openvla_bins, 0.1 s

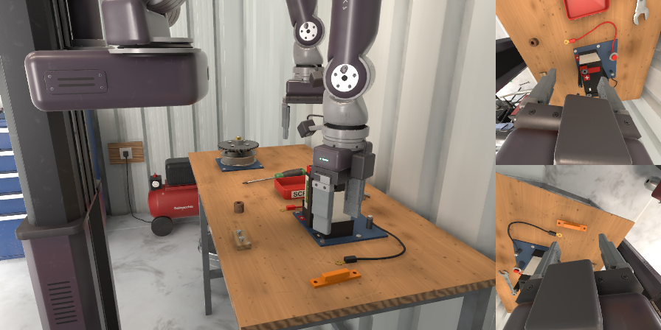R 148 84 570, 0 95 31, -74 21 -64, 75. L 136 -74 815, 1 95 31, 99 4 -14, 82. Base. Camera 395, -1 -95 -31

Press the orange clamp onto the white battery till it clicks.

130 135 135 128 148 134 203 118 120 143 128 148 135 221 128 128 128
